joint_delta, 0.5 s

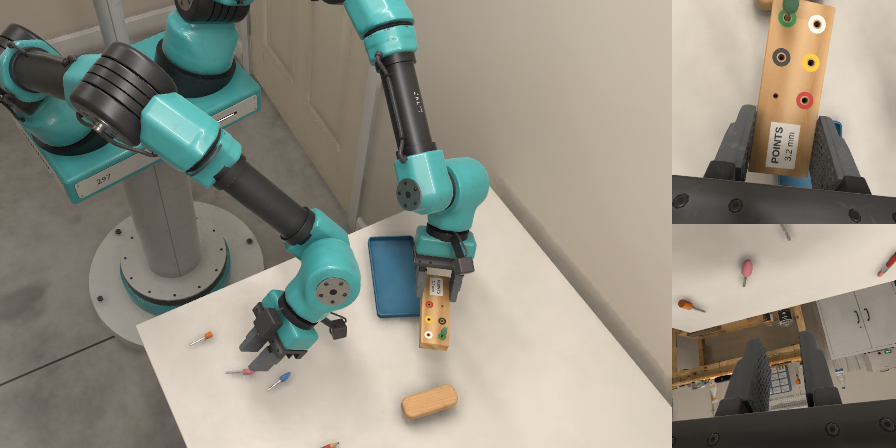R joints -17 58 82 -56 82 -28, 718 -165 102, -8 -67 -74, 98 -20 8, 27. L joints -7 51 76 2 31 -43, 804 144 108, 38 -38 -84, -70 -71 0, 46. Camera 1107 -399 1124, -41 39 -82, 62 78 6

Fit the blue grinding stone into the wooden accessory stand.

R502559467427500423497 L500500501500499500490
